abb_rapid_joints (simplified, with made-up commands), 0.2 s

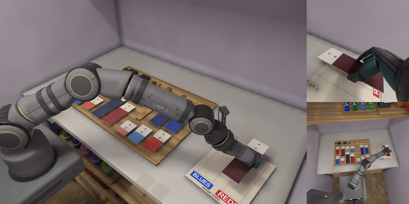R joints 38 55 -25 63 18 22 46, 468 -527 83, 45 -5 -89, -10 -100 0, 32, tips 13 9 104, 12 70 105, 5 38 52. Torso joints 514. Base. Camera -22 -612 651, 58 53 -62, 65 -76 -4
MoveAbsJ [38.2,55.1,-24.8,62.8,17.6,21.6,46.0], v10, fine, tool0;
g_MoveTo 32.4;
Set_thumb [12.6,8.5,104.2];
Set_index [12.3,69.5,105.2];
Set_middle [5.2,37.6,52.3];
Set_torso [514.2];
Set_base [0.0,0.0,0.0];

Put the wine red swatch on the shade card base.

MoveAbsJ [41.7,59.6,-23.8,56.1,18.2,22.7,45.2], v150, fine, tool0;
g_MoveTo 16.9;
Set_thumb [13.9,24.6,102.2];
Set_index [13.8,52.6,103.2];
Set_middle [5.1,37.6,52.3];
Set_base [0.0,0.1,0.0];
